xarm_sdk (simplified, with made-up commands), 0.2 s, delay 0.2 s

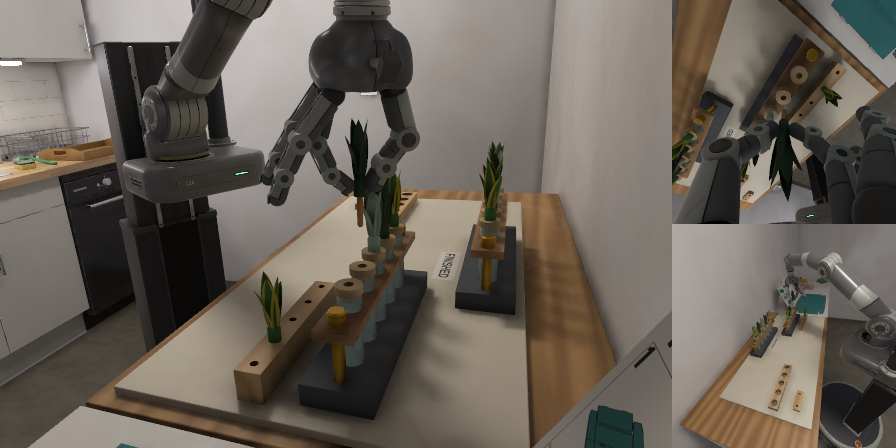R 728 -47 260, -14 5 -99, -48 -88 2, 11, tips 0 -19 176, 30 101 173, 0 15 178, -30 107 171. Camera 1143 -422 380, -74 60 -30, 64 77 -5
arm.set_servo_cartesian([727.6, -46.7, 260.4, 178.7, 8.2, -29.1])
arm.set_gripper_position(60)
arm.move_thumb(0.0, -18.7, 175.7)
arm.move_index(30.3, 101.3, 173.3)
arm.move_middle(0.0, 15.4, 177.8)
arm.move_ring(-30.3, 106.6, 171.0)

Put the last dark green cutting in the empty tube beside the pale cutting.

arm.set_servo_cartesian([729.4, -47.1, 222.7, 178.9, 7.8, -29.1])
arm.set_gripper_position(0)
arm.move_thumb(0.0, -13.9, 174.1)
arm.move_index(30.3, 100.9, 173.4)
arm.move_middle(0.0, 8.0, 175.2)
arm.move_ring(-30.3, 106.6, 171.1)
